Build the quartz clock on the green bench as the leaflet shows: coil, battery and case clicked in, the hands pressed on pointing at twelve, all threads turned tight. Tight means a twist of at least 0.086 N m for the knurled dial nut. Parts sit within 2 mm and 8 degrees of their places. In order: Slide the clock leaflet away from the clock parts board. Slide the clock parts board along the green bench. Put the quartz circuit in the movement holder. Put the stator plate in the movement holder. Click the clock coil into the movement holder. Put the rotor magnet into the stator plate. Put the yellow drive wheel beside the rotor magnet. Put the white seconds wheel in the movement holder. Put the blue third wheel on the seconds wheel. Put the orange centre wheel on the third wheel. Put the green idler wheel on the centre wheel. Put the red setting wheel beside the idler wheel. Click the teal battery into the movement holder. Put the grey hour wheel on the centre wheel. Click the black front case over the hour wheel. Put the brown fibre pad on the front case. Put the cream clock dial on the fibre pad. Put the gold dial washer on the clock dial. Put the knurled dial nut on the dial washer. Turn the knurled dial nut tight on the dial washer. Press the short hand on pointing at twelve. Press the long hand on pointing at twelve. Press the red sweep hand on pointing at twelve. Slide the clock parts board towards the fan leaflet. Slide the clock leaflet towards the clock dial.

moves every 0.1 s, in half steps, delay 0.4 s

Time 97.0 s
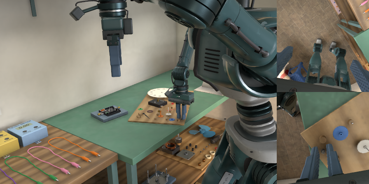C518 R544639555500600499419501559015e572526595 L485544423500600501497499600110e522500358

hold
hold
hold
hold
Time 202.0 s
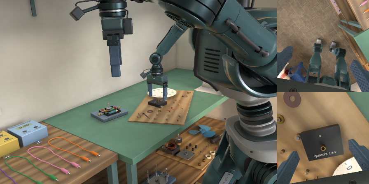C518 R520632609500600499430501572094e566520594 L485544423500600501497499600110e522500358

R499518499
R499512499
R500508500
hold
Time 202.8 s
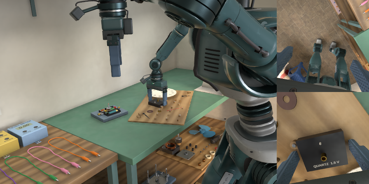C518 R519639608500600499430501572094e565526595 L485544423500600501497499600110e522500358

R500500500500500500492
R500500500500500500492
R500500500
hold
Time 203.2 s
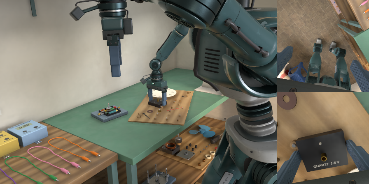C518 R519639608500600499430501572083e565526595 L485544423500600501497499600110e522500358

R500500500500500500492
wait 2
R500486500
R500468500
R499450499499510499500
R494438497497524497500
R478428491494540495500
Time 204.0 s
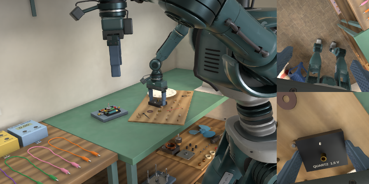C518 R519639608500600499430501572080e565526595 L485544423500600501497499600110e522500358

R457428482494552492500
R427452474494560492500
R405478468494564489500
R402496465495562487500
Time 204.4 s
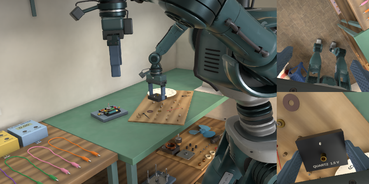C518 R518629608501600498437502577080e566518593 L485544423500600501497499600110e522500358

R408500470497558489500
R410500472498558490500
R409500469499560489500
R402500465499560486500
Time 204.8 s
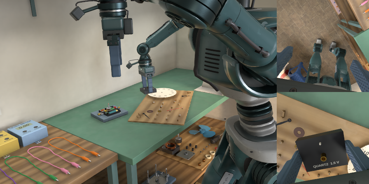C518 R504618602506599492475510596080e563524594 L485544423500600501497499600110e522500358

R395500461501560484500
R395502461502560483500
R402508465504556484500
R421516474504548487500
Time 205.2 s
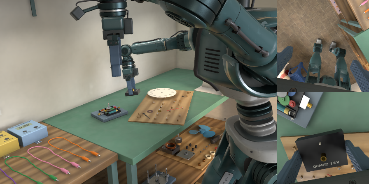C518 R484618596510598486521512597080e553558591 L486544423500600501497499600110e522500358

R450532484504538490500
R473540494504526493500
R489536501503512497500
R497524503
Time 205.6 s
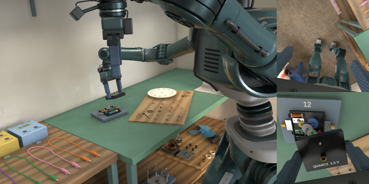C518 R462619588515597479562507578080e526566576 L485544423500600501497499600110e522500358

hold
hold
hold
R500504500
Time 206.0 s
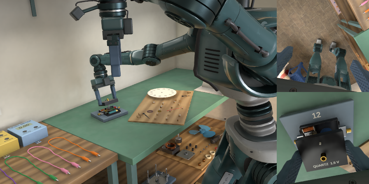C518 R455626585518596477577501564080e513563566 L485544423500600501497499600110e522500358

R500508500
R500510500
R499508501
R499506501
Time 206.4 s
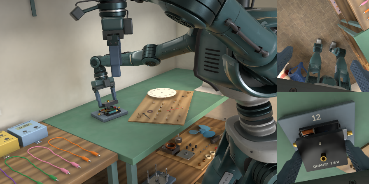C518 R455628585517596478577501564080e513564566 L485544423500600501497499600110e522500358

R500504500
R500504500
R500502500
hold
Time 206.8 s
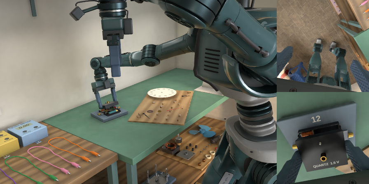C518 R455630586517596478577501564080e512564565 L485544423500600501497499600110e522500358

R501500499
hold
R501502499
R500502500503502503500
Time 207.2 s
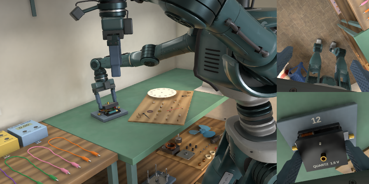C518 R455631585517596478577501564080e511563564 L485544423500600501497499600110e522500358

R500500500506502505500
R501500501507500507500
R500500500507500507500
R499500501509500508500
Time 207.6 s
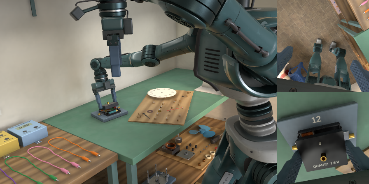C518 R455631585517596478577501564080e512564565 L485544423500600501497499600110e522500358

R499500501510500509500
R499500501512500511500
R499500501512500511500
R497502503513500512500
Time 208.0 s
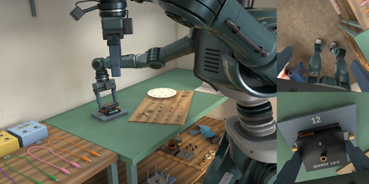C518 R455631585513598482577501564080e519568569 L485544423500600501497499600110e522500358

R499500501513500512500
R500500500509500508500
hold
hold
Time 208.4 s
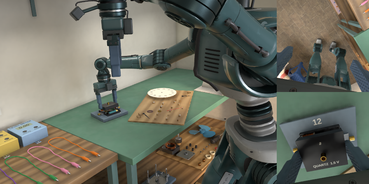C518 R455631586506599491577501563080e526571573 L485544423500600501497499600110e522500358

hold
R500502500
R499506501
R499510501
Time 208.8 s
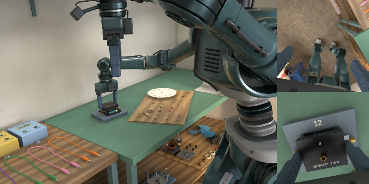C518 R455631586499600499577502563080e530573576 L485544423500600501497499600110e522500358

R500508500
R500506500
R500504500
R500504500
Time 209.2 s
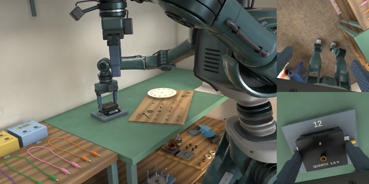C518 R455632586499600498577502563080e530573575 L485544423500600501497499600110e522500358

hold
R500504500
R499504499
hold
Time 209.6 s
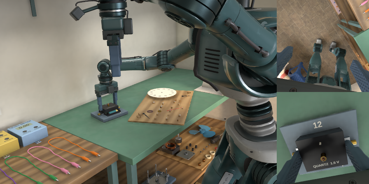C518 R455633586499600498577502563080e529573575 L485544423500600501497499600110e522500358

R500506500
R500508500
R500510500
R500514500
R500516500
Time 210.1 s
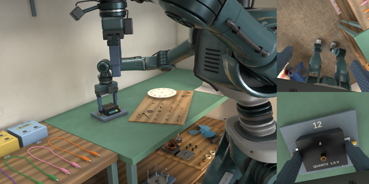C518 R455633586499600499577501563080e529573575 L485544423500600501497499600110e522500358

R500522500
R500528500
hold
hold
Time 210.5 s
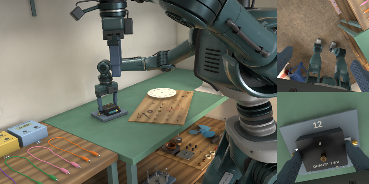C518 R455634586499600499577502563080e529574574 L486544423500600501497499600110e522500358

R499520501500500500500
R499512501
R499508501
R499504501
hold
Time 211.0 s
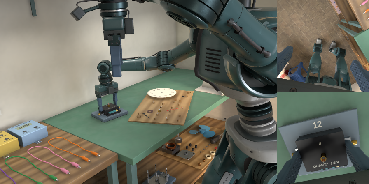C518 R455634586499600499577502563080e529574574 L486544423500600501497499600110e522500358

R499502501
hold
hold
hold
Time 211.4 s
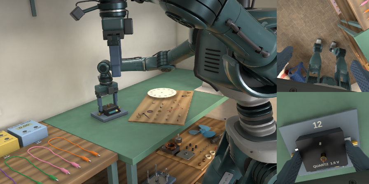C518 R455634586499600499577501563080e529574574 L486544423500600501497499600110e522500358

R499500501
hold
R499498501
hold
hold
hold
hold
R499500501500500500510
R499500501500500500509
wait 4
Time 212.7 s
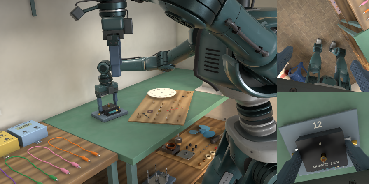C518 R455634586499600499577502563081e529574575 L485544423500600501497499600110e522500358

R500486500
R500470500500500500492
R500452500500498500500
R508444500500496500492e511476521
R535446500500492500492
R565458500500486500500
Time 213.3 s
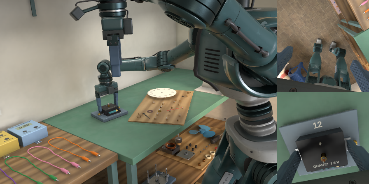C518 R455633586499600499577501563089e529573575 L485544423500600501497499600110e522500358

R592476500500482500492
R606492499499480499500
R605500498499480499492
R593500499499482499500
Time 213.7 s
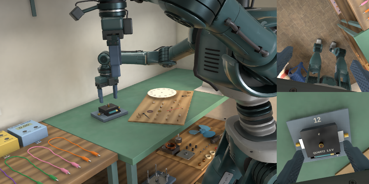C518 R458622586499600499575501566072e534569580 L485544423500600501497499600110e522500358

R582500496499482499492
R576502494499484499500e519328512 Le501500499
R575502495499486499500e501340493
R575512501497486500500e505390486
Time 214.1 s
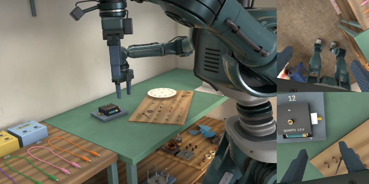C518 R477619586499600499566501575060e555558591 L485544423500600501497499600110e522500358

R569536501499484499500
R552552502500486500500
R530556500500488500497
R513550498500490500497
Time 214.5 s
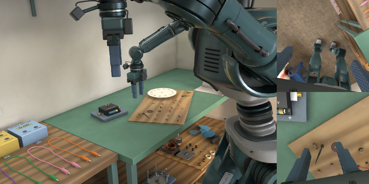C518 R494619585500600499556501583048e561526594 L485544423500600501497499600110e522500358

R504538501
R500524503500498500500
R500510500
hold
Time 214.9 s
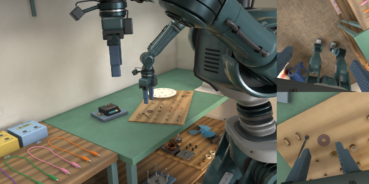C518 R508629585500600499546501589045e561521594 L485544423500600501497499600110e522500358

hold
hold
R500516500
R500530500
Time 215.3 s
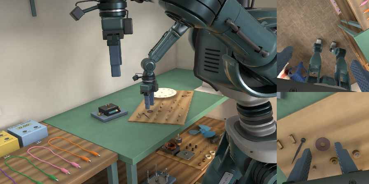C518 R508635585500600498544502590045e561526595 L485544423500600501497499600110e522500358

R500530500
R500520500
R500512500
R500506500
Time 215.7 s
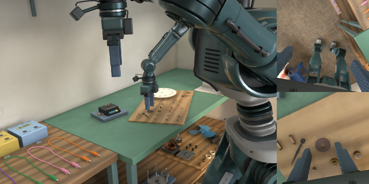C518 R508637585500600499544501590045e561528595 L485544423500600501497499600110e522500358

R500504500
hold
hold
R500502500500500500497
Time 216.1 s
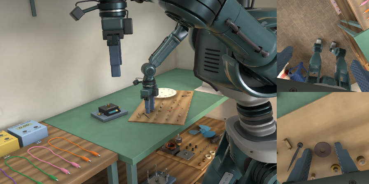C518 R508641585500600499544501590045e561533595 L485544423500600501497499600110e522500358

hold
R500502500500500500497
hold
R500502500500500500497
hold
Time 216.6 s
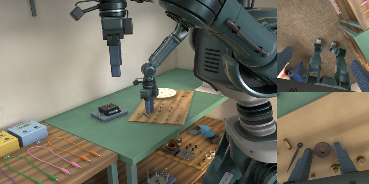C518 R508641585500600499544501590042e561533595 L485544423500600501497499600110e522500358

R500502500500500500497
hold
R500502500500500500497
hold
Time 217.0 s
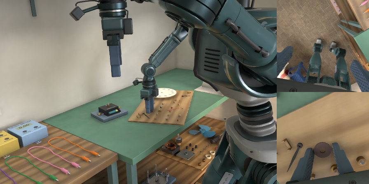C518 R508641585500600499544501590037e561533595 L485544423500600501497499600110e522500358

R500502500500500500497
hold
hold
hold
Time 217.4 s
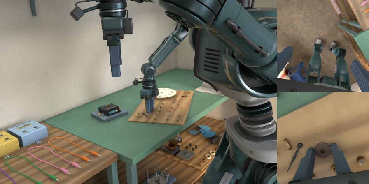C518 R508641585500600499544501590032e561533595 L485544423500600501497499600110e522500358

R500486500
R500466500
R496444499499506501500
R489430498497512503500
R466422502496516504500
R442424501493518505500
R421452501493518505500
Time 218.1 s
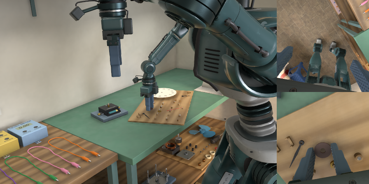C518 R508636585500600499544501590032e561529595 L485544423500600501497499600110e522500358

R409484498496518504500
R408500503496518504500
R405502506494520503500e473668489
R402502503496518504500e445648469
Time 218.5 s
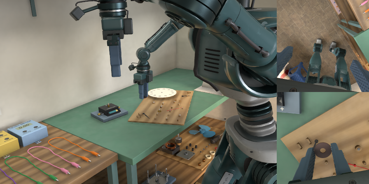C518 R499620585496600496555506583032e562520593 L485544423500600501497499600110e522500358

R397502498496518504500e422614455
R398508499496518504500e411580449
R412518498496516504500
R436534499496514504500
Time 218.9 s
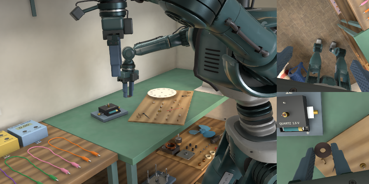C518 R482619586493599492565510576032e559549594 L485544423500600501497499600110e522500358

R466540502499510504500
R486536503
R497522503
R500510500
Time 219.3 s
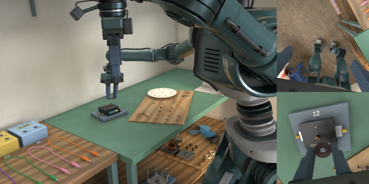C518 R459622585489599489574516565032e541568584 L485544423500600501497499600110e522500358

R500502500
hold
hold
hold
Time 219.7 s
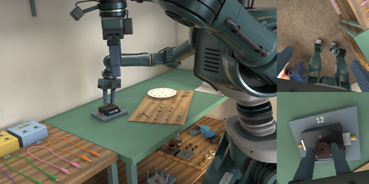C518 R456628585487599489576517563032e537571580 L485544423500600501497499600110e522500358

R500502500
R500504500499500499500
R500504500
R499502499
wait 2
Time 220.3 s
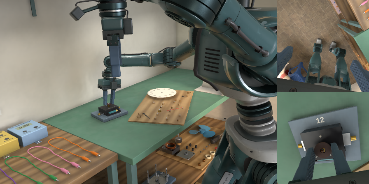C518 R456628585487599489576517563032e537571580 L485544423500600501497499600110e522500358

R499502499
hold
hold
R499500499501500499500
R500502500505500494500
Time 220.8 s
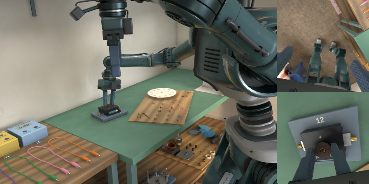C518 R456629585488599488576517562032e537572580 L485544423500600501497499600110e522500358

R500502500511500488500
R500502500513500485500
R500500500513500485500
R500500500508500491500
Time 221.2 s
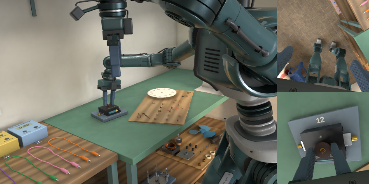C518 R456629585488599489576516563032e536572580 L485544423500600501497499600110e522500358

hold
hold
hold
hold
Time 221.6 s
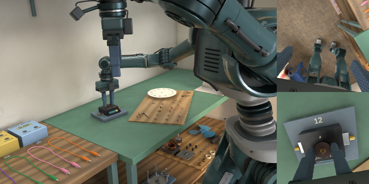C518 R456629585498600497577503564032e531571577 L485544423500600501497499600110e522500358

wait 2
R500504500
R500508500
R500510500
R500508500
hold
R500502500
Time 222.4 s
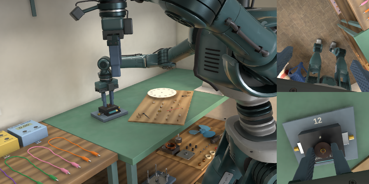C518 R456629585499600499577502564032e531571577 L485544423500600501497499600110e522500358

R500502500
R500502500
hold
hold
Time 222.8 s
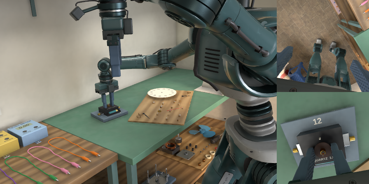C518 R456631585499600499577502564032e531572576 L485544423500600501497499600110e522500358

R500500500500500500504
hold
hold
hold
hold
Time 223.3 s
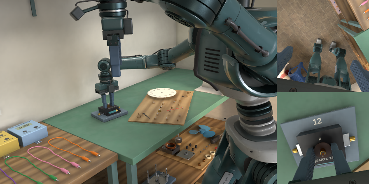C518 R456631585499600499577502564032e531572576 L485544423500600501497499600110e522500358

hold
R500486500
R500468500501500499540
R502448504506494500540
R509438508514488499540
R531436520524480500540
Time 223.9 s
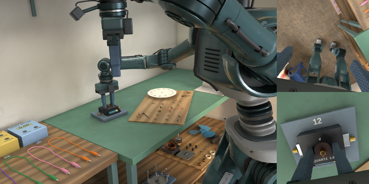C518 R456631585499600499577501564036e531572576 L485544423500600501497499600110e522500358

R555440531533474500540
R583462546538470497537
R600484553541468494500
R607494557541468491500
